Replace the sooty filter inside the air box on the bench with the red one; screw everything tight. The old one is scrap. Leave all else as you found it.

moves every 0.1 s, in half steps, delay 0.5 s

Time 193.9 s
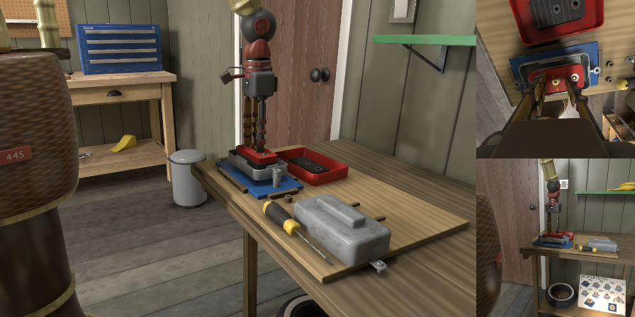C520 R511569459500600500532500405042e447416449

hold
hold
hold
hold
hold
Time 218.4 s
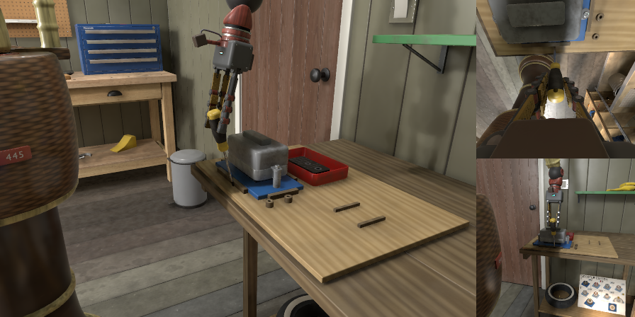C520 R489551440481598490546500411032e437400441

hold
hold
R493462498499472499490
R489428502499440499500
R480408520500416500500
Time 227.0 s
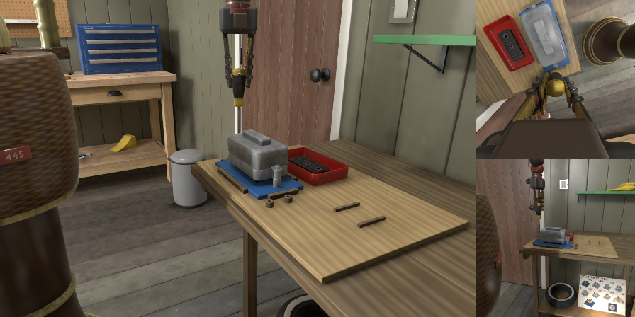C520 R499533482500600500404500473031e426391457

R497496500500384500500
R496496498500384500500
R497496497500382500500
R497496497501382499500
R499496499501382499500
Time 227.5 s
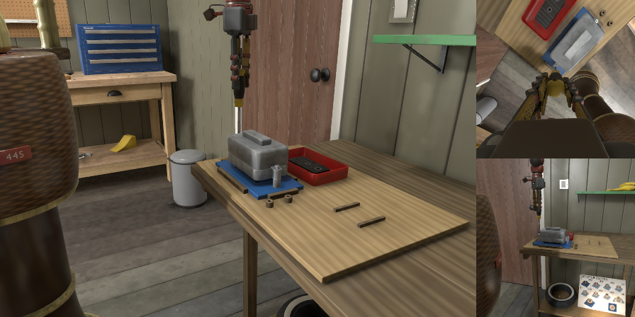C520 R499533481500600500479500402031e426391457

R497496500500382500500
R497496500500382500500
R499496501500384500500
R497496500501384499500
R497496500501382499500
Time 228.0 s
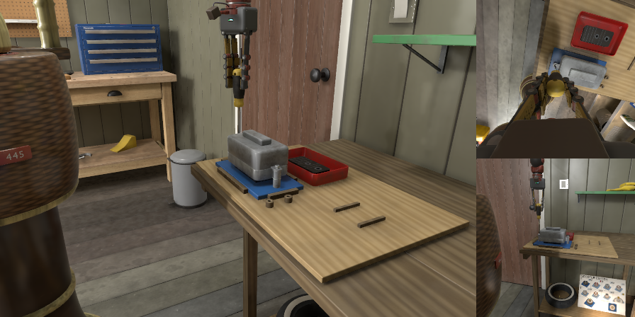C520 R499533481500600500577500437031e427391457

R497494500501382499500
R497496500499390499500
R497504500499432499500
R497510500500476500500
hold
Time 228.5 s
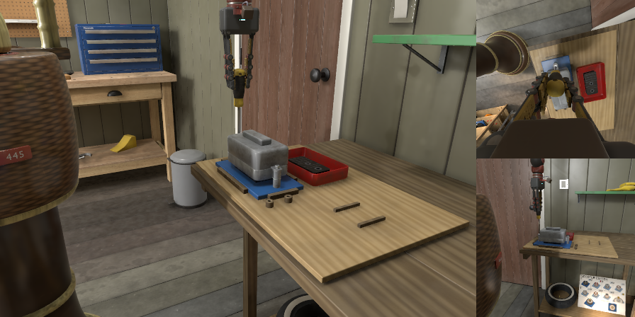C520 R500533481499600500592501539031e427391457

R494508500501500499500
hold
hold
R496500501
R496492501
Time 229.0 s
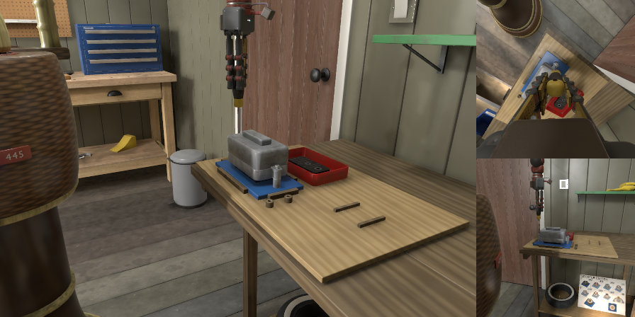C520 R500533481500600499541501591031e427391458

R496486498
R496480498
hold
R494492500
hold
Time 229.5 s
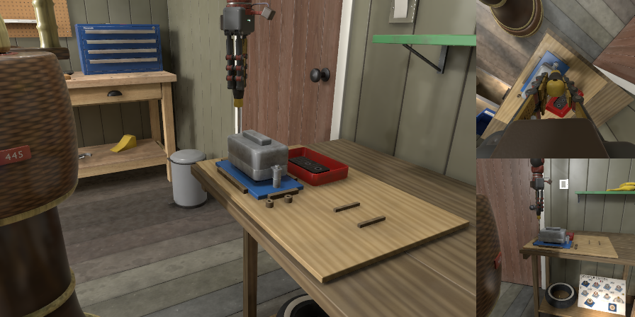C520 R500533481500600499540501592031e427392458

hold
R497498500500498500500
R496500501
R496504501
R496508501
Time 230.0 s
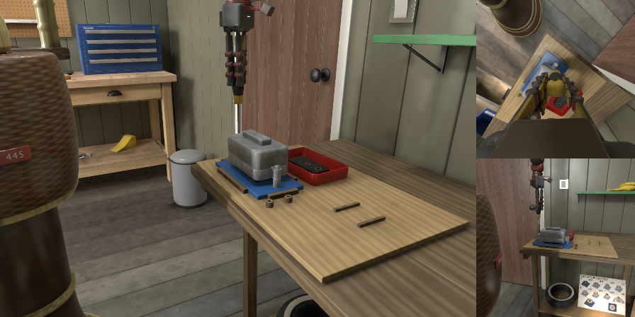C520 R500531481500600500541500591031e426390457

R497510500
R497510500
R497506500
hold
hold
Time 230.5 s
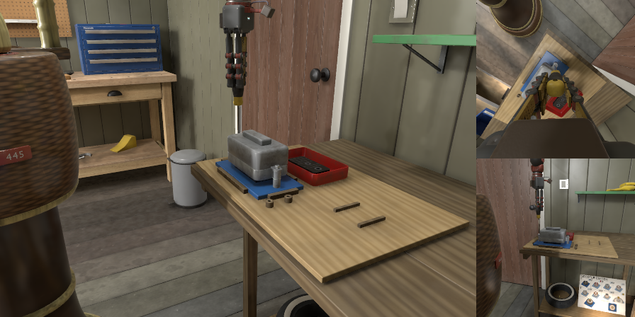C520 R500533481500600500540500592031e426390457

R496504498500548500500
R496504498500598500500
R496504498500618500500
R496504498500618500500
R496504498500618500500
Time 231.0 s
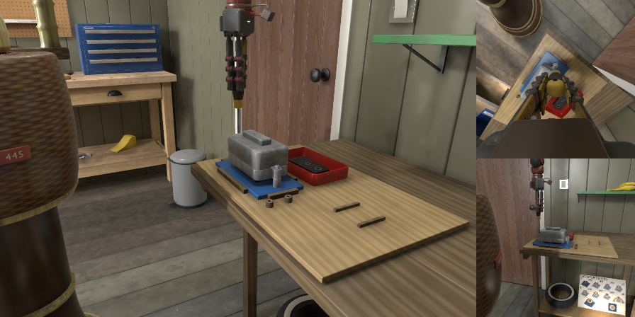C520 R500534482500600500540500592031e427392458

R496504498499618499500
R496504498499618499500
R496504498499620499500
R496504498499620499500
R496504498499618499500
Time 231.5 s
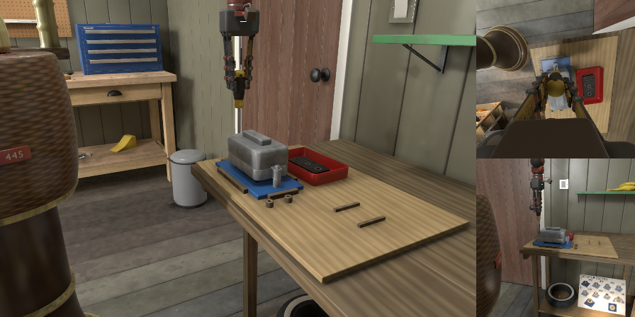C520 R500534481499600500596501527031e428392458

R495504497500618497500
R495504497500620497500
R496504498499620499500
R496504498499618499500
R496504498499618499500
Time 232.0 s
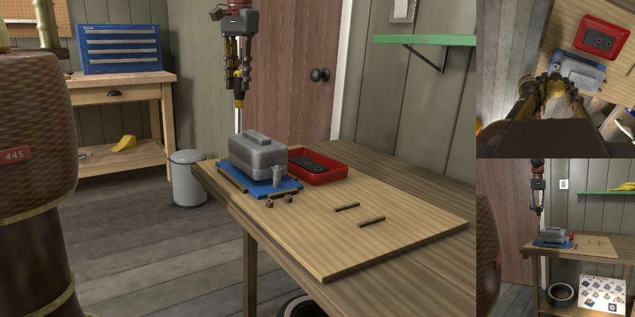C520 R500534481499600500568501427031e428392458

R496504498499618499500
R496504498499620499500
R496504498499620499500
R493504498499618499500
R494504500499618499500
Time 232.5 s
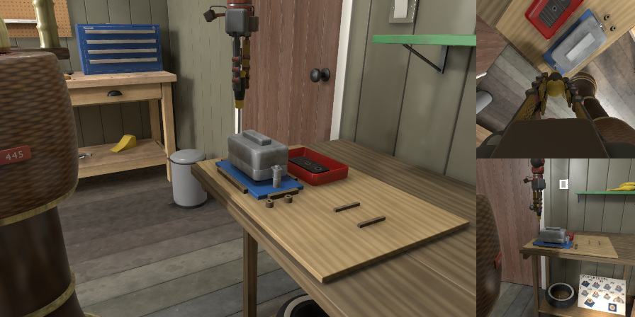C520 R500534481499600500466500406031e428392457

R494504500497618500500
R496502498497610500500
R496494498499570499500
R495488497499520499500
R496486498500458500500
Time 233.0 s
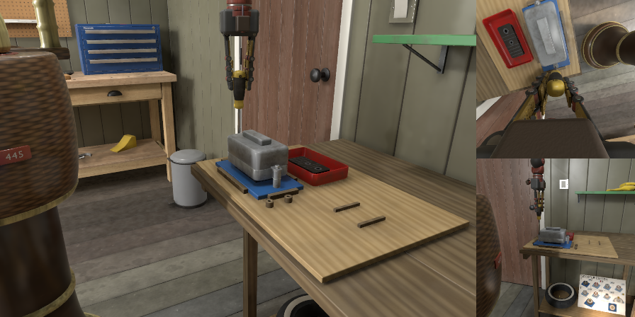C520 R500534481499600501401500486031e428392457

R496490498500408500500
R494498500500386500500
R496500498500384500500
R497498500501384499500
R499496499501384499500
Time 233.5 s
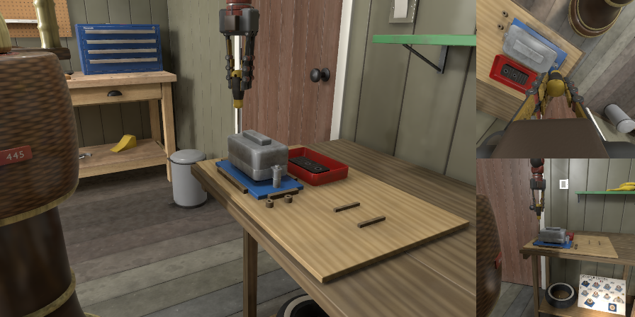C520 R500534481500600500410500543031e427391457

R496496498500384500500
R497494500500382500500
R497496500500382500500
R497496500500382500500
R497496500500382500500
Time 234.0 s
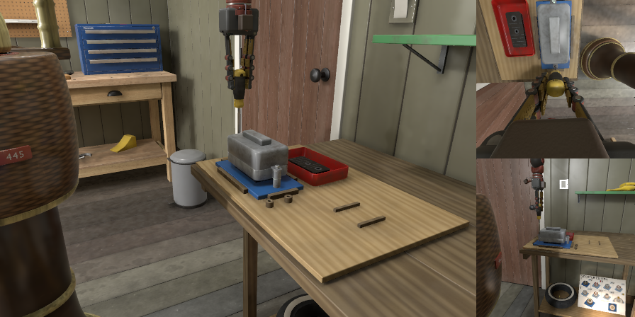C520 R500534481500600500418500443031e427391457

R499496499501384499500
R497496500501384499500
R497496500500382500500
R497496500500382500500
R497496500500382500500
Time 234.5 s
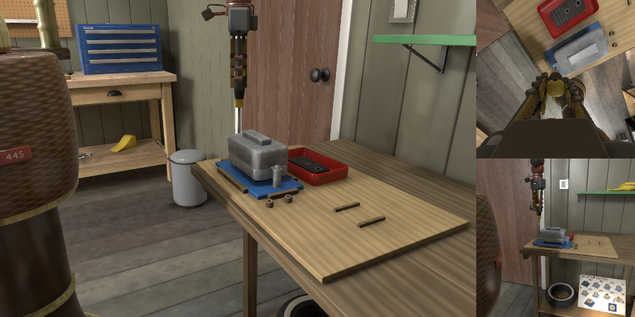C520 R500534481499600500512500401031e427391457

R497496500501382499500
R497496500501384499500
R496496501501384499500
R496494501500382500500
R497496500499382499500
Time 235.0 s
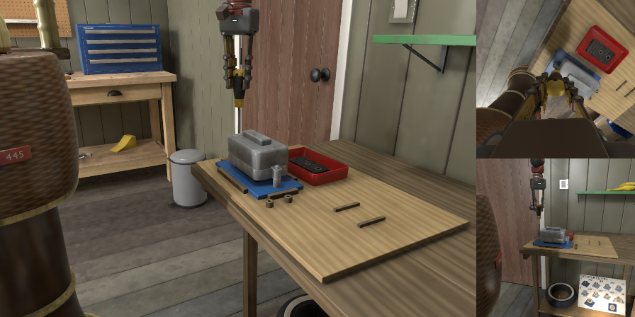C520 R500534481499600500594501465031e427391457

R497498500501390499500
R496504501501432499500
R497506500500476500500
R497506500
hold
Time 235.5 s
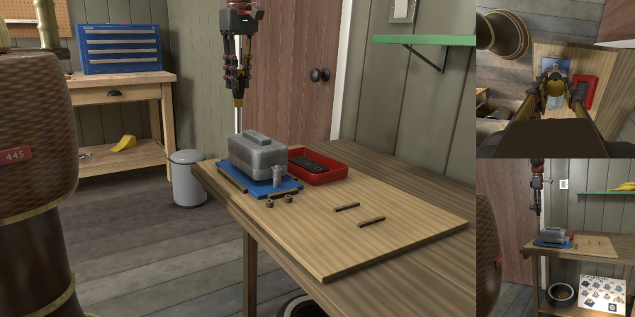C520 R500533481499600500574501567031e427391457

hold
R496504498499548499500
R496504498499596499500
R496504498499618499500
R496504498500620500500
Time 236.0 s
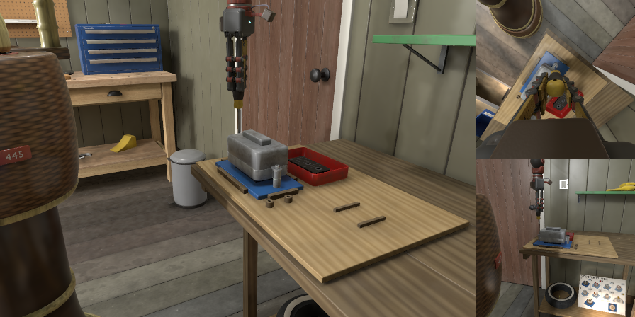C520 R500534482499600500541500591031e428392458

R496504498500620500500
R496504498499620499500
R496504498499620499500
R496504498499620499500
R496504498500620497500
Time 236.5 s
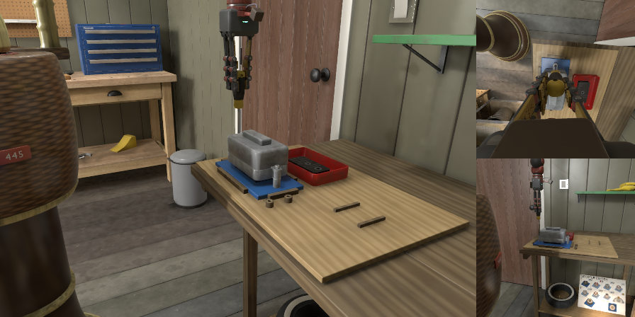C520 R500534482499600500588501547031e428392458

R496504498500620497500
R496504498499620499500
R496504498499620499500
R496504498499620499500
R496504498499620499500
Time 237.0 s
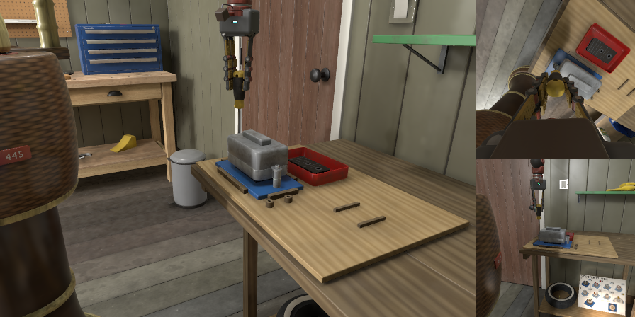C520 R500534481499600500582501443031e428392458

R496504498499620499500
R496504498499620499500
R496504498499620499500
R496504498499620499500
R494504500497620497500
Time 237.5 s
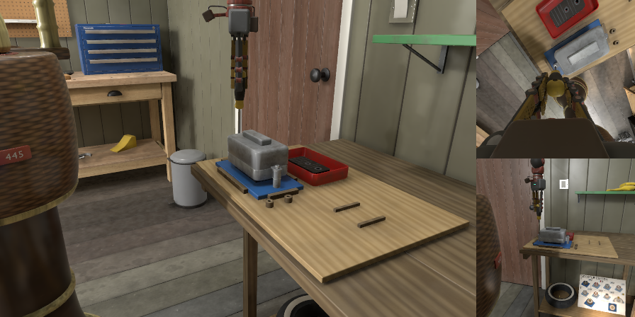C520 R500534482499600500487500401031e428392458

R494504500499620499500
R496504498499620499500
R496502498499612499500
R496494498499570499500
R496488498499520499500
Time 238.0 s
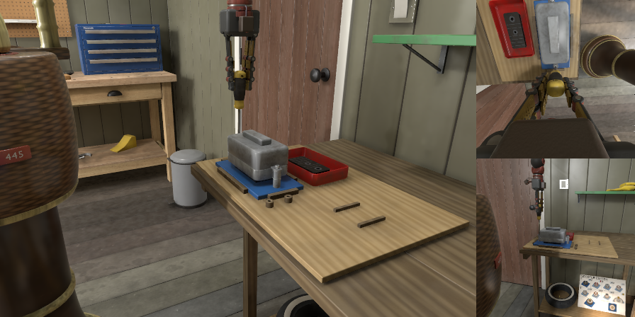C520 R500534482499600500406499466031e428392457

R496486498499458499500
R496490498499408499500
R494498500500386500500
R497500500501384501500
R497498500501384501500
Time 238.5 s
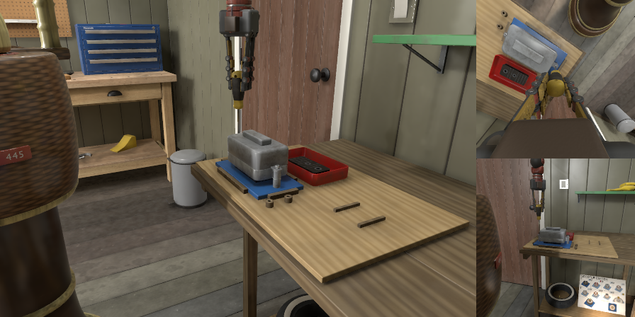C520 R500534482500600500412500547031e427392458

R497496500500384500500
R496496498501382499500
R496494498501382499500
R499494499500382500500
R499496499500382500500
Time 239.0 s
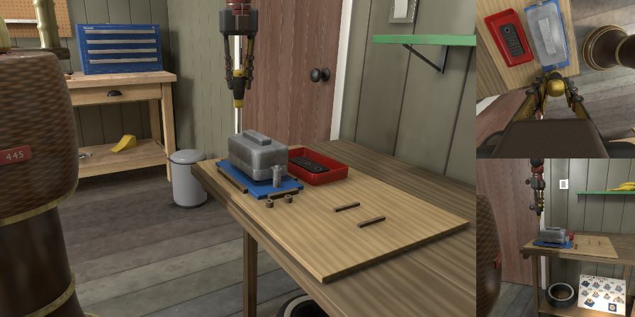C520 R500534481499600500407499463031e427391457

R497498500500384500500
R497496500500384500500
R497496500501382499500
R497496500501382499500
R497496500500382500500
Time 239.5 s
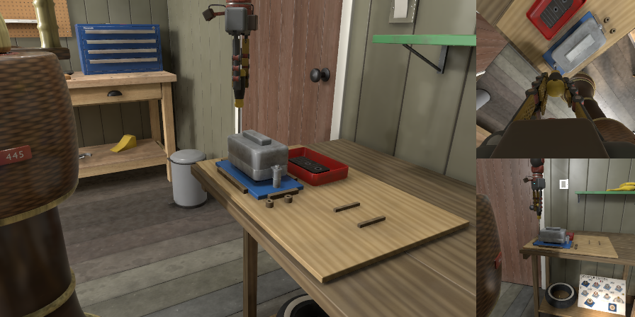C520 R500533481500600500491500400031e427391457

R497494500499382499500
R496496501501384499500
R496496501501384499500
R497496500500382500500
R497496500500382500500
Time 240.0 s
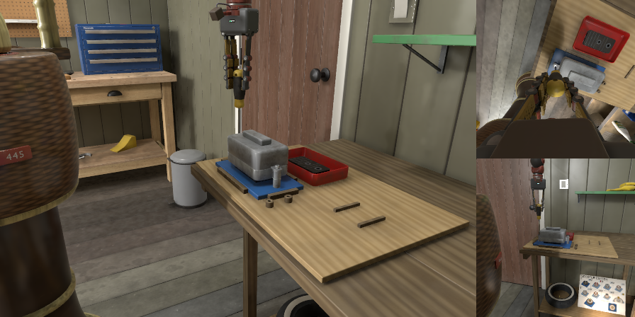C520 R500534481500600500584500446031e427391457

R496496501500382500500
R496496501501390499500
R497502500501432499500
R496508498500476500500
R497506500500496500500
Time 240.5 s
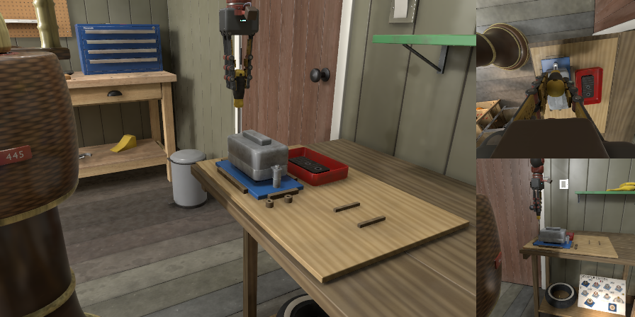C520 R500534481500600500587501550031e427391457

hold
hold
R496504498500548500500
R496504498500598500500
R496504498500618500500
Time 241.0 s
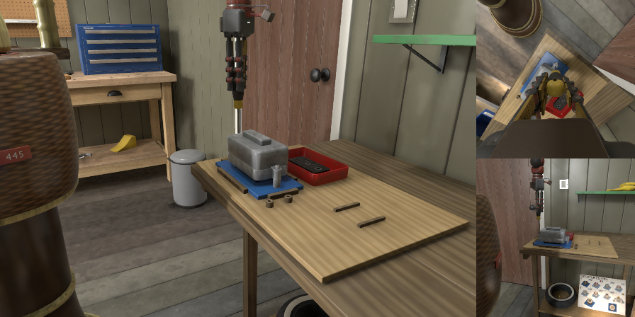C520 R500534482500600500540500591031e427392458

R496504498499620499500
R496504498499620499500
R496504498500620500500
R496504498500620500500
R496504498499620499500
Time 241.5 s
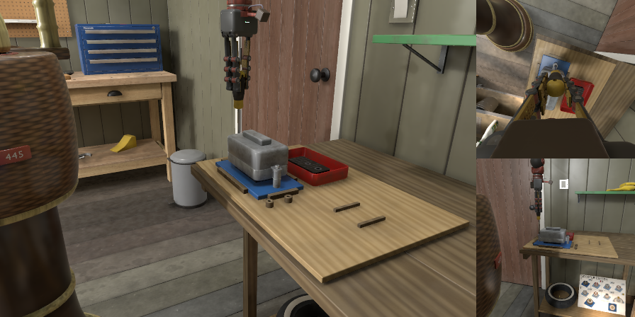C520 R500534481499600500576500565031e428392458

R494504500499620499500
R496504498499620499500
R496504498499620499500
R496504498500620497500
R496504498499620499500
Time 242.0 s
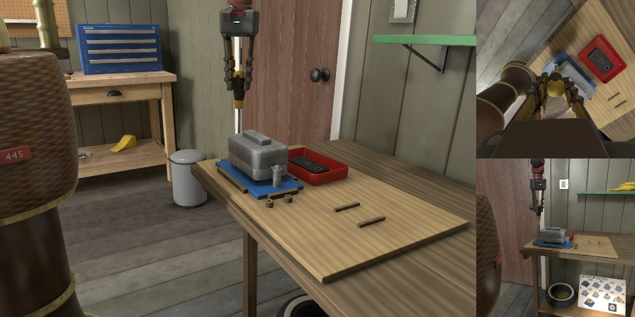C520 R500535481499600500593501462031e428392458

R496504498499618499500
R496504498499618499500
R493504498499620499500
R494504500499620499500
R496504498499620499500
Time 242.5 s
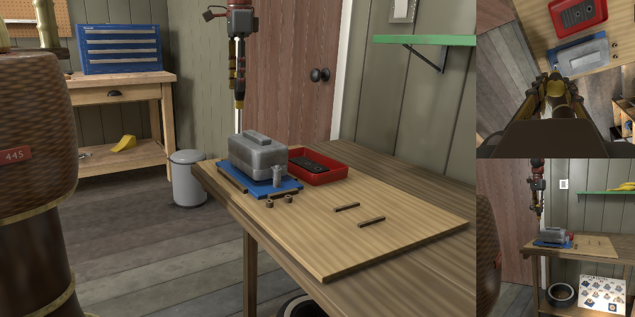C520 R500535481499600500509500400031e428392458

R496504498499620499500
R496504498499620499500
R496504498499620499500
R496504498499612499500
R496496498499572499500
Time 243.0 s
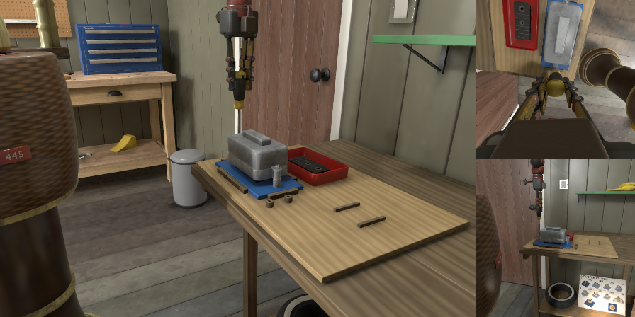C520 R500535482499600500416500446031e428392458

R494488500499520499500
R496486498499458499500
R496490498499408499500
R494498500500386500500
R496500501500384500500
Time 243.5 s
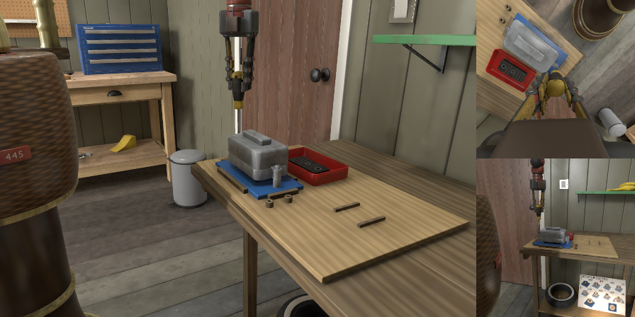C520 R500535482500600500410499544031e428392458

R497498500500384500500
R499496499500382500500
R499494499500382500500
R497494500500384500500
R496496498500384500500
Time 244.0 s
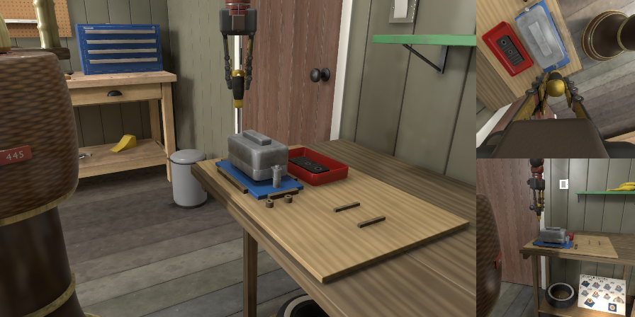C520 R499534481500600500401500483031e427391457

R497496500500382500500
R497496500500382500500
R497496500500382500500
R497496500500382500500
R497496500500384500500
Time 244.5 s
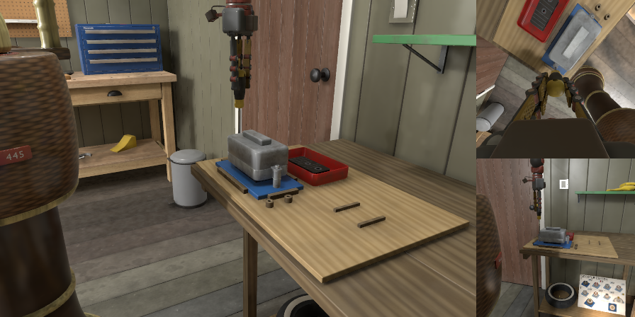C520 R500534481500600500469500405031e427391457

R497496500501384499500
R497496500501382499500
R497496500500382500500
R497496500500382500500
R497496500500382500500
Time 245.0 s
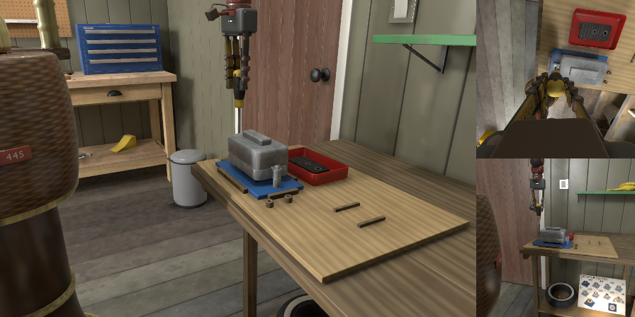C520 R500534481500600500570500429031e427391458

R497496500501384499500
R496496501501384499500
R496496501500390500500
R497502500500430500500
R497508500
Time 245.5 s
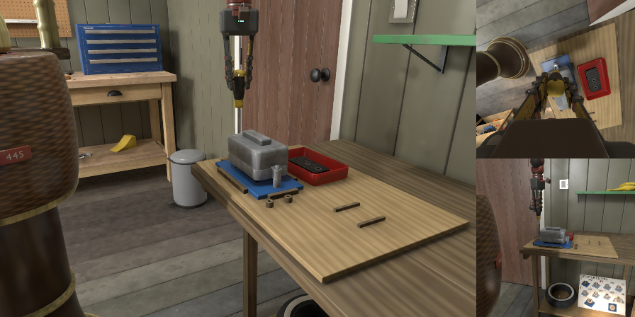C520 R500534481499600500595501530031e427392458

R496506498500496500500
hold
hold
R496504498500550500500
R496504498500598500500
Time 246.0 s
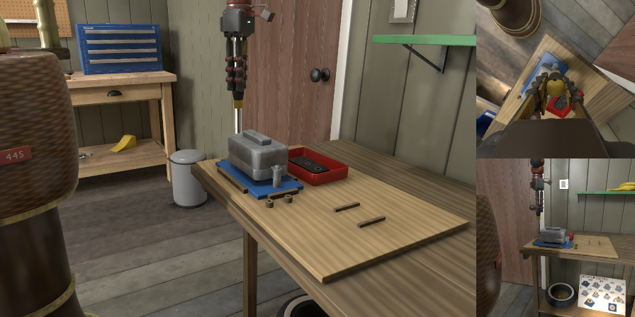C520 R500535482500600500541500591031e427392458

R496504498499618499500
R497504500499620499500
R497504500500620500500
R496504498500620500500
R496504498499620499500
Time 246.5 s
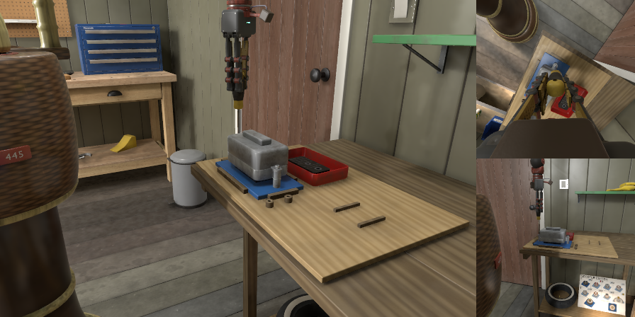C520 R500535481499600500561500580031e428392458

R496504498499620499500
R496504498500620497500
R496504498500620497500
R496504498499620499500
R496504498499620499500
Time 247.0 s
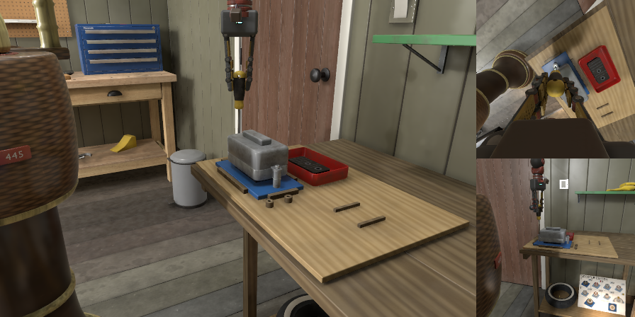C520 R500535481499600500599501483031e428392458

R496504498499620499500
R495504497500620497500
R495504497499620499500
R496504498499620499500
R494504500499620499500
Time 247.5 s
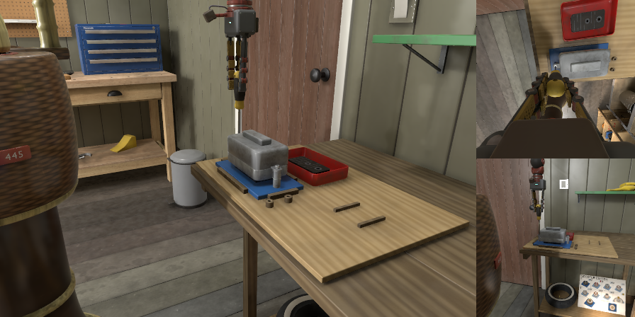C520 R500535481499600500531500405031e428392458

R494504500499620499500
R494504500499620499500
R496504498499620499500
R496504498499618499500
R496504498499612499500
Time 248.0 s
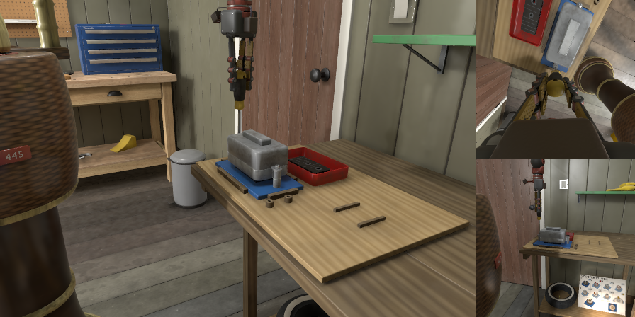C520 R500535481499600500429500429031e428392457

R496496498499572499500
R496488498499520499500
R496486498500458500500
R496490498499408499500
R496498498500386500500
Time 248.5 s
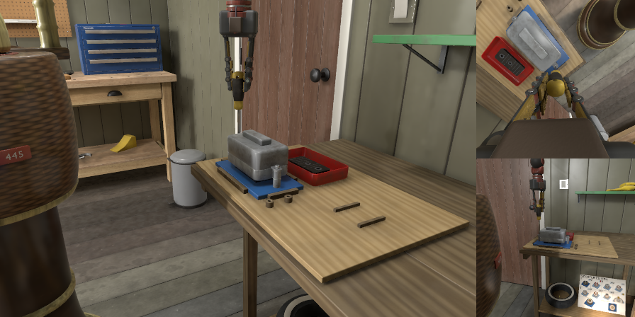C520 R500535482500600500404499529031e428392458

R496500501500384500500
R497498500500384500500
R497496500500382500500
R499494499500382500500
R499496499500384500500
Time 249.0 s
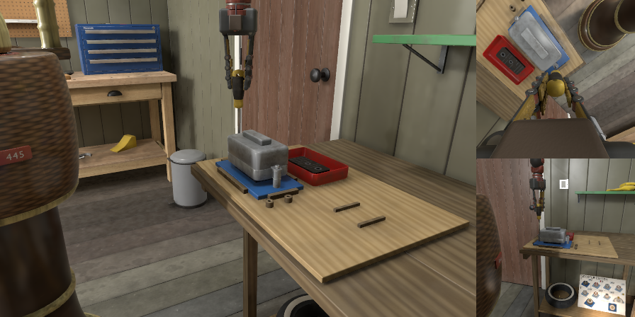C520 R499534481500600500400500505031e427391457

R497496500500384500500
R496496498500382500500
R497496500500382500500
R497496500500382500500
R497496500500382500500
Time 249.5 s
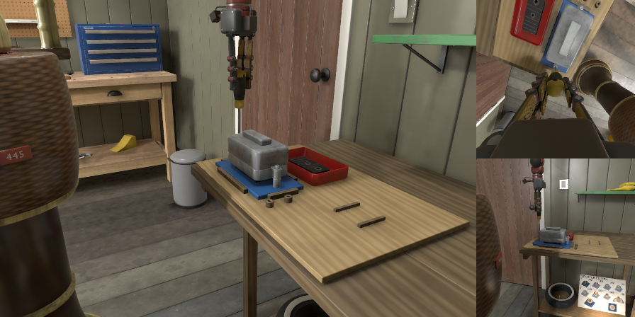C520 R500534481500600500449500414031e427391458

R497496500501384499500
R497496500501384499500
R497496500500382500500
R497496500500382500500
R497496503500382500500
